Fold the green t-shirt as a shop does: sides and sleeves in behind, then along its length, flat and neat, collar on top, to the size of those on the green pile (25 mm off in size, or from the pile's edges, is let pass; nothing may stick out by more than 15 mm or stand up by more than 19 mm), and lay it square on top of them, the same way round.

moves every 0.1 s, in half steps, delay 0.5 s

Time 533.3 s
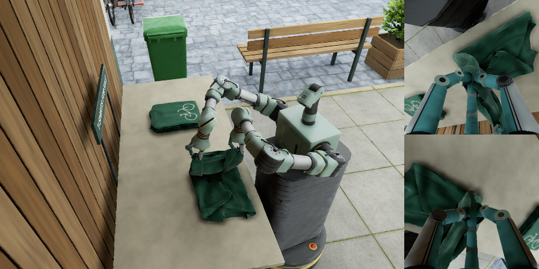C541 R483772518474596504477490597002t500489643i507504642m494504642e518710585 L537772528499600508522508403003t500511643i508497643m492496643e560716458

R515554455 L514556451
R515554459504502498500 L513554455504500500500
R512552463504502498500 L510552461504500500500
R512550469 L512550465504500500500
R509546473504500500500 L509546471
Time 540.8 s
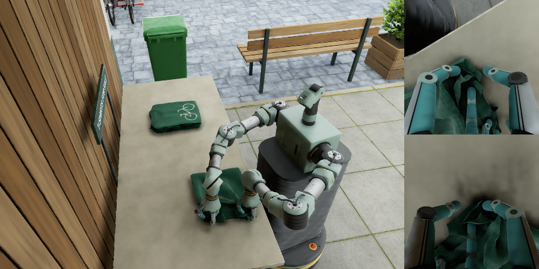C541 R498823462493599489476509597050t500467647i528516647m471517646e522751536 L548823469502600491522490403051t500534647i529483646m471483647e580746416

R508464483494500501500t500497500i503502500m497502500 L504462482496500500500t500503500i503498500e512466497
R500452498496500504500 L500452498i502499500m499499500e506474501
R494442513t500497500i502501500m498501500 L496444516502500500500t500502500i503499500m499499500e501470506
R489434527501500506500t500498500m498501500 L492434531504500500500i502499500
R486428539501500506500t500497500i502501500m497501500 L491428543506500501500t500502500i502499500m498499500
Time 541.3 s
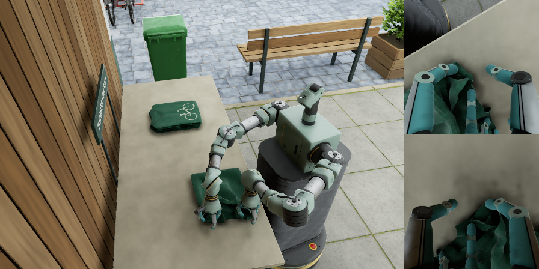C541 R499821457496598482476517596062t500461647i534519647m467519646e523752535 L548822464503598482522482404062t500539647i534481646m466480647e580743416

R481424546503500508500i502501500m498501500 L490424553506500501500t500502500
R480422552501502508500t500498500i503502500m498501500 L489422559506500501500t500503500i502499500m498499500
R482424556503502506500 L489424563508500501500t500502500i502499500
R483428558503502506500t500498500i502501500m498501500 L491428563510500501500t500502500i502498500m498499500
R485434559 L491434563512500501500i502499500
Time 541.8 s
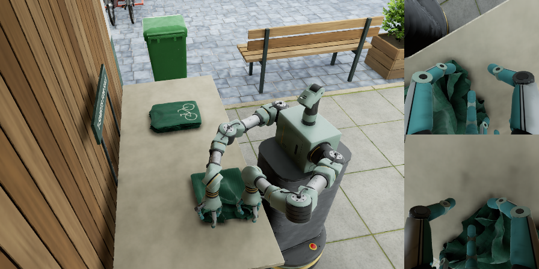C541 R499813456494598479476519595069t500457647i537521647m463521646e522747536 L548813463503598482522482404069t500543647i537479646m463479647e582736417

R487440561504500504500t500498500i502501500m498501500 L491440561512500501500t500502500i502499500m498499500
R487446561 L491446561514500502500
R487452561502500504500t500498500m498501500 L493450562512500501500t500502500i502499500m498499500
R489456559502500502500t500499500 L493454560512500503500
R490462557502500502500t500499500i501501500 L493460558510500503500
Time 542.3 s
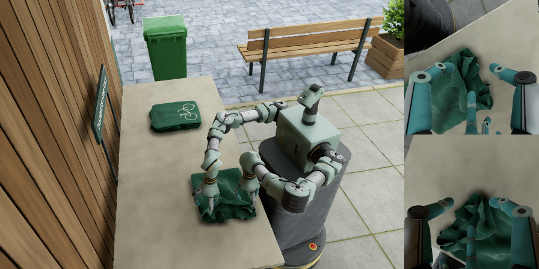C541 R495798466489598481476516596075t500454647i539523647m461522646e519736546 L545799474502599487522486403074t500546647i539478646m461478647e578728422

R492466551502500502500m499501500 L492466551510500501500
R493472545502500502500 L493472543508500501500
R496480532 L497480530506500501500
hold
hold
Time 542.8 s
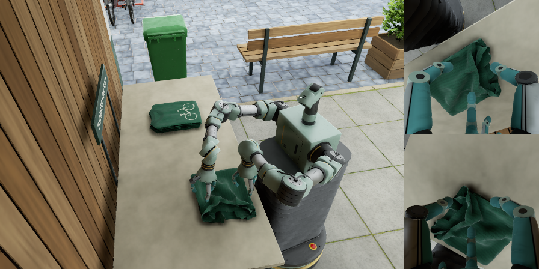C541 R492788477486597482475514596079t500452647i541524647m459524646e516727556 L544788486501600495522495403079t500548646i541476646m459476647e575724427

hold
hold
hold
hold
R502498500
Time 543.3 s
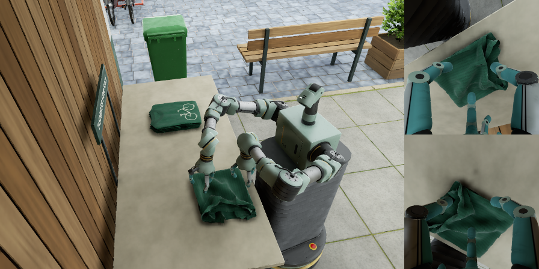C541 R490784485485597483475513596081t500452647i542524647m458524646e515724564 L542784493500600500522500402080t500548646i542476646m458476647e572723431

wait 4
R496492522502500500500t500499500i501500500 L493504511498500500500
R491484545504500498500i501501500m499501500 L483510522
R484478571506500499500t500499500 L474516533496500500500
R480476586508500497500t500498500i502501500m498501500 L467522539494500499500
R479476600511502495500 L463526544492500499500
R479474610511502495500t500498500 L460532548492500499500
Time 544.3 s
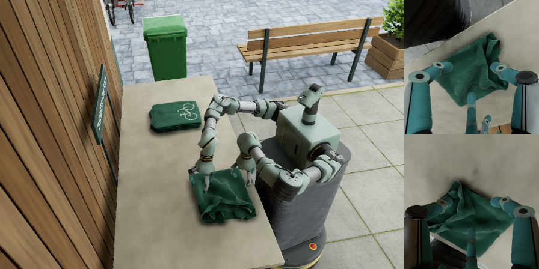C541 R490784485485598483475513596081t500452647i542524647m458524646e515723563 L542783493500600500522500402080t500548646i542476646m458476647e572723431

R478474620511500495500 L458536550492500499500
R477476628513500495500t500498500i502501500m498501500 L456540549492500499500
R477480634513500495500 L454544549492500499500
R478484638513502493500t500497500i503502500m497501500 L454550549492500499500t500499500i499500500
R480490641511502493500t500498500i502501500m498501500 L454552547492500501500
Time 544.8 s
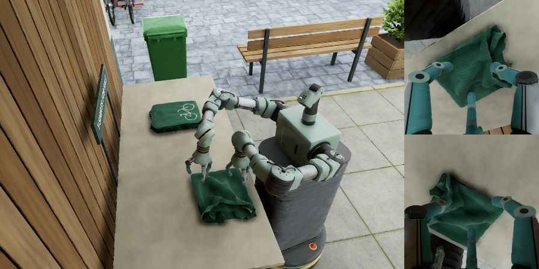C541 R487780499487598488476508597085t500450647i543525647m457525646e514720573 L536788500501600497522496403080t500548646i542476646m458476647e567724437

R482494643509504493500t500497500i503502500m497502500 L457554545490500501500i499501500m501501500
R486498641505504492500 L459556544490500499500m501500500
R492498640503506492500t500497500i503502500m497502500 L461558542490500499500
R499500633503506492500 L463558538492500499500
R504502625503506492500t500497500i503501500m497502500 L466558532492500499500t500499500i499501500m501501500
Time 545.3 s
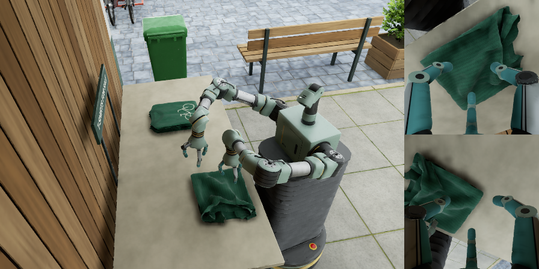C541 R482776525490599496476502597090t500447647i546527647m454526646e515716591 L527796509502600491522491403080t500548647i541476646m458476647e557728451

R507504616503506492500i502501500m498501500 L471554529492500501500i499500500
R510506606t500497500i502501500m498501500 L475552525
R510508594503504494500 L477546522494500501500
R511508580 L482540518
R508504553500504496500 L489526511496500500500
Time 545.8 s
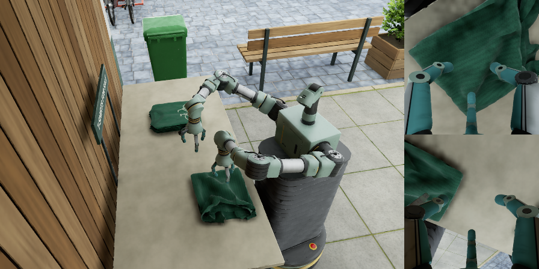C541 R480776553495600499480500598097t500443647i549529647m451528646e518717612 L519808518503599485522484404078t500547647i541477646m459476647e551734465

R507502529500502498500
L500504500
hold
hold
hold
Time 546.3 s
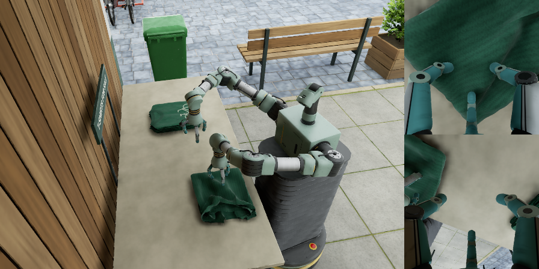C541 R481778572499600500482500598103t500440647i551529647m449530646e524719628 L513818522504598480522480405077t500547647i540477646m460477647e547741475

R502496500
hold
hold
L504496496
hold
hold
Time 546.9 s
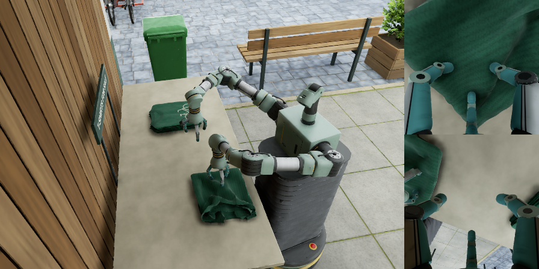C541 R481779575500600500483500599103t500440647i551529647m449530646e525720631 L513819523504598479522479405077t500547647i540477646m460477647e547743477

hold
hold
hold
L505500494
L505502489
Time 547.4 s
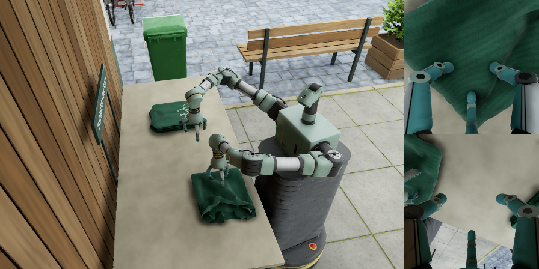C541 R481779575500600500483500599103t500440647i551529647m449530646e525720631 L513819522504598479522479405077t500547647i540477646m460477647e547743477

L506506481
L506506479
L507506475
L507504475
L507504473
L507504471
L508502469
L508502467
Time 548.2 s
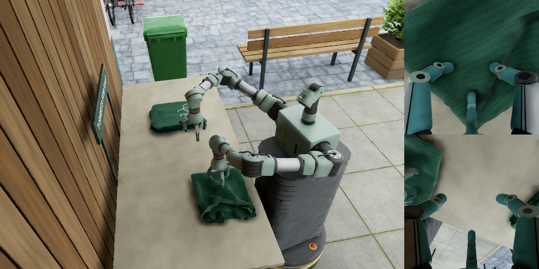C541 R481779575500600500483500599103t500440647i551529647m449530646e525720631 L513820520504598479522479405077t500547647i540477646m460477647e547743475

L510502465
L510500463
L510500463
L508500461
L509500459
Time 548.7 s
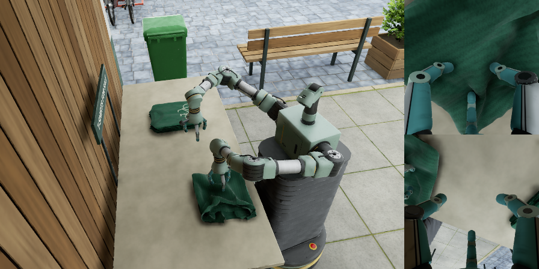C541 R481779575500600500483500599103t500440647i551529647m449530646e525720631 L514821515504598479522479405077t500547647i540477646m460477647e548743470

L509500457m499500500
L509500457
L511500455
L511500455
L511500455
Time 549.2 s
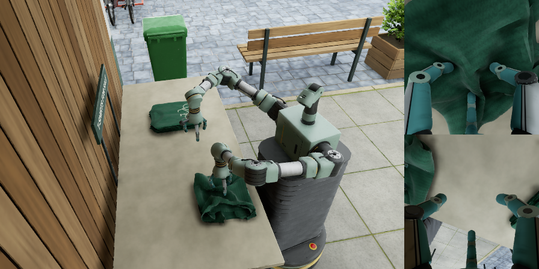C541 R481779575500600500483500599103t500440647i551529647m449530646e525720631 L515822508504598480522479405077t500547647i540477646m460477647e550743464

L511500455i501500500
L511500453
L511500453i501501500
L511500453
L511500453
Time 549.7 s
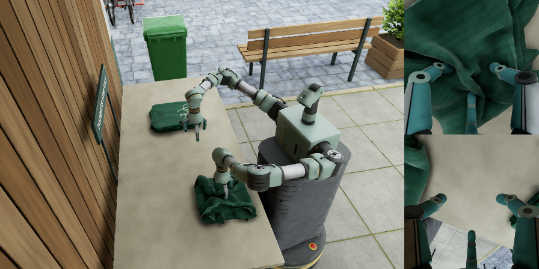C541 R481779575500600500483500599103t500440647i551529647m449530646e525720631 L517822500504598480522479405077t500547647i540476646m459476647e552743456

L511500453i500501501m500501500
L511500453
L511500453
L511500453
L511500453
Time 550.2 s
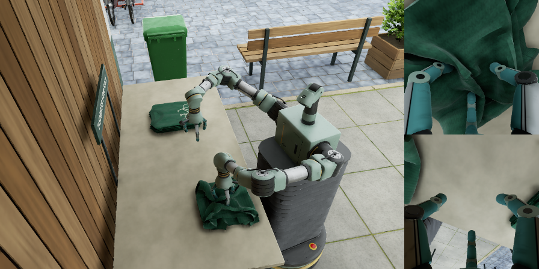C541 R481779575500600500483500599103t500440647i551529647m449530646e525720631 L518823491504598480522479405078t500547647i541476646m459476647e555742449

L511500453i500501500
L513500455
L513500455i500501499
L511500457
L509502457
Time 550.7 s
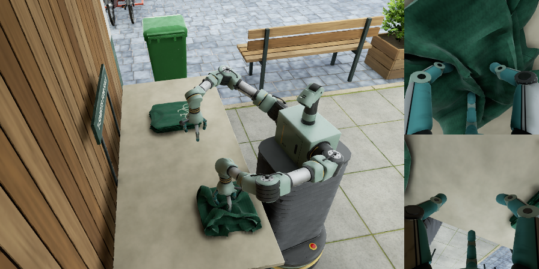C541 R481779575500600500483500599103t500440647i551529647m449530646e525720631 L520823482504598480522479405077t500547647i541477647m459476647e559742442

L509502459
L511500459
L510500461m500501500
L510500461
L508500463
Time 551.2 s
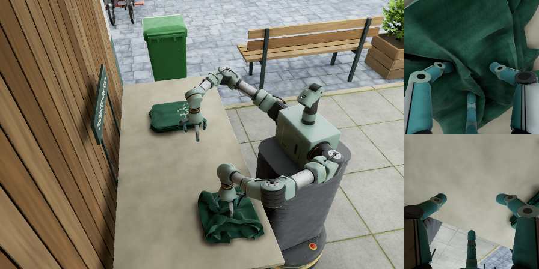C541 R481779575500600500483500599103t500440647i551529647m449530646e525720631 L522823474504598480522479405077t500547647i540477646m459476647e563741435

L508500465
L508500467i501500501
L508498469
L507496473
L507492475
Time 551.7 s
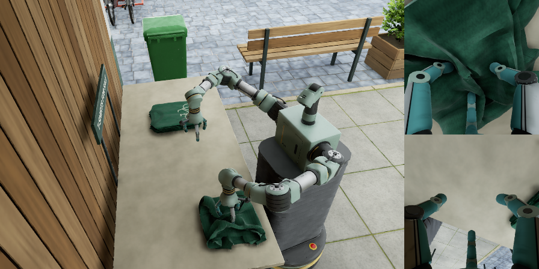C541 R481779575500600500483500599103t500440647i551529647m449530646e525720631 L523824466504598480522479405077t500547647i540477646m460477646e567741430

L507490477
L506486479
L504482482
L503470488502500500500m500501501
L500456496504500500500i499501500
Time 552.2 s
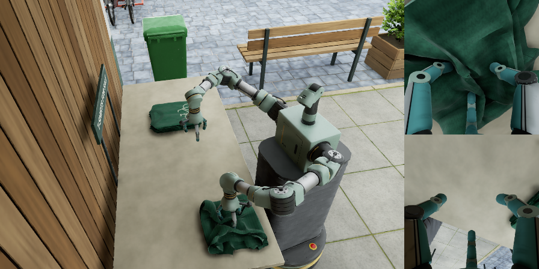C541 R481779575500600500483500599103t500440647i551529647m449530646e525720631 L524823460504598480522479405078t500547647i541476647m460477646e570741426

L500440504508500503500
L499428512510500503500
L498418518510500503500i500500499m500500499
L500412522512500501500m500499499
L499406530512500501500e511448509
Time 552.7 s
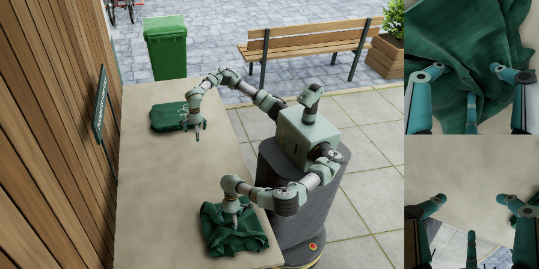C541 R481779575500600500483500599103t500440647i551529647m449530646e525720631 L525821456504598480522479405078t500547647i541476647m460477647e572739424

L500406536514500502500
L501408544514500502500
L503412549514500502500
L502418553512502503500
L502426553512500503500
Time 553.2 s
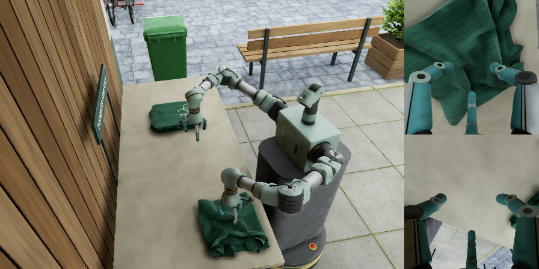C541 R481778575500600500483500599103t500440647i551529647m449530646e525720631 L524808458502599485522485404077t500547647i540477646m460477647e575732423

L503436549510500503500
L503448543510500501500
L505464529
L504480517
hold
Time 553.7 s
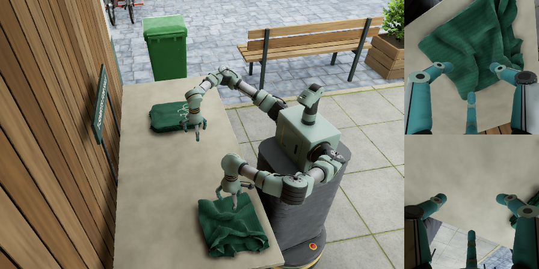C541 R481778575500600500483500599103t500440647i551529647m449530646e525720631 L524790467501600494522494403077t500547647i541477646m460477646e577723426

hold
hold
L509498491
L516498482
L523498470
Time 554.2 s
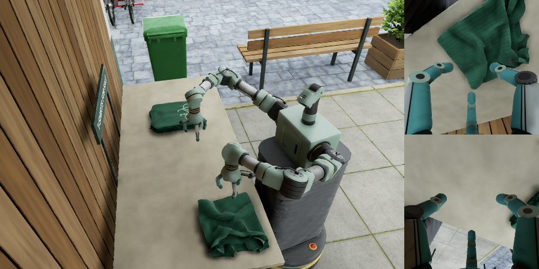C541 R481779575500600500483500599103t500440647i551529647m449530646e525720631 L524781475500600500522500402077t500547647i541477646m460476646e577719428

L528498463
L531498457
L533498453
L533498453
L533498455
L529498461
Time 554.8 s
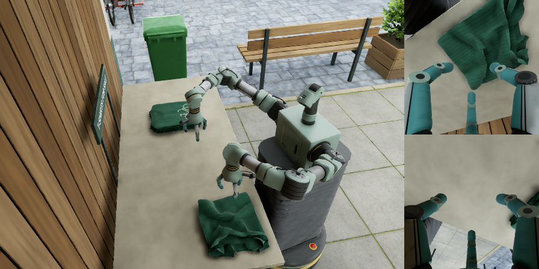C541 R481779575500600500483500599103t500440647i551529647m449530646e525720631 L525781473500600500522500402077t500547647i541477646m460476646e578719427

L526498469
L519498478
hold
hold
hold
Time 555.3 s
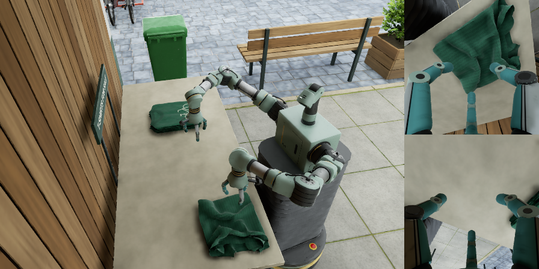C541 R481778575500600500483500599103t500440647i551529647m449530646e525720631 L531781465500600500522500402077t500547647i541477646m460476646e586719420

hold
B500501500
B501508497
B504521493
B506536488
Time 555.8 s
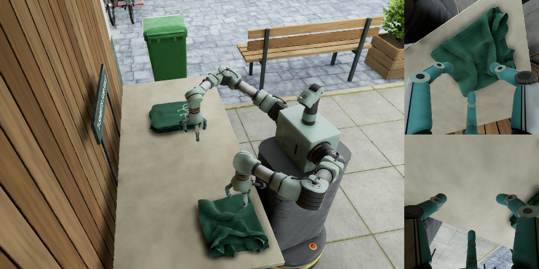C541 R481778575500600500483500599103t500440647i551529647m449530646e525720631 L534781460500600500522500402077t500547647i541477646m460476646e590720417

B508548485
B509556482
B510559481
B510556481
B509549484
B507538487
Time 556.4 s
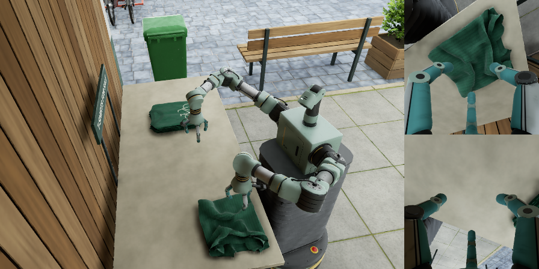C541 R483779571500600499485501599103t500440647i551529647m449530646e528720624 L534781456500600499520499402077t500547647i541477646m460476646e589720409

B504525492
B502511496
hold
hold
hold
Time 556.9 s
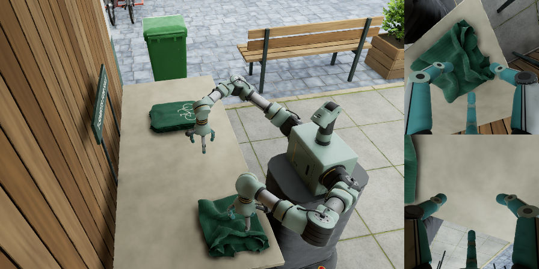C541 R492778548500600500492500600103t500440647i551529647m449530646e540720601 L534781430500600501513501401077t500547647i541477646m460476646e586720383

hold
hold
hold
hold
hold
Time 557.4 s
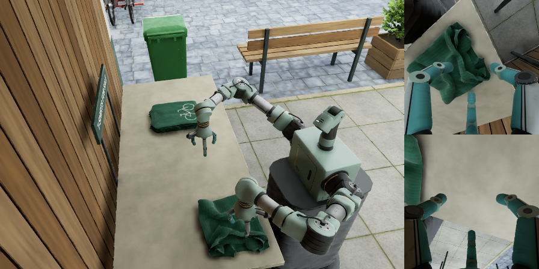C541 R493779546500600500493500600103t500440647i551529647m449530646e542720597 L534781427500600500512500401077t500547647i541477646m460476646e584719377

R508500487498500500500 L500502502
R511504471496498500500t500499500i501501500m499501500 L500508502502498500500
R517508456492498499500 L498514502504498500500
R520512446490496499500i502501500m498501500 L496516502
R523514440488496499500 L496518504504498500500
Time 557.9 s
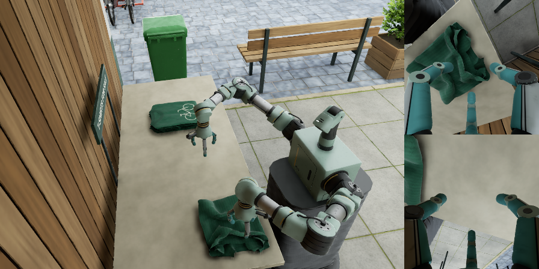C541 R493778545500600500493500600103t500440647i551529647m449530646e542720596 L534781426500600500512500401077t500547647i541477646m460476646e585720377

R526516434488496499500t500499500 L495520506504498500500
R528520431488496499500 L495522506506498501500
R528524427486496498500t500499500i501501500m499501500 L493524505506498503500t500501500i501499500m499500500
R531528423484496498500t500499500 L491526505506496503500
R531532421484496498500t500499500i502501500m498501500 L491528507506496503500
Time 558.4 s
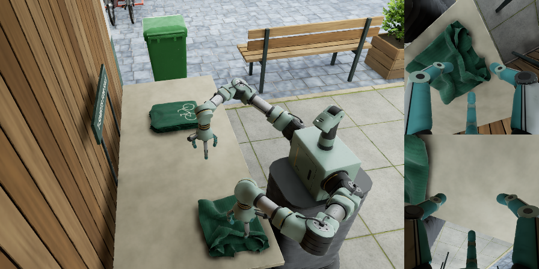C541 R495780540500600497492503600105t500439647i552530647m448530646e541721595 L533783426500600501513501401077t500547647i541477646m460476646e584721377

R533536419482496498500t500499500 L491528507508496501500
R533538419482494498500t500498500 L491528507t500501500m499499500
R535540419482494498500t500499500 L493530507508498501500
R533542419482494498500t500499500i501501500m499501500 L493530507506498501500
R535542421482494498500t500499500 L493530507508496501500
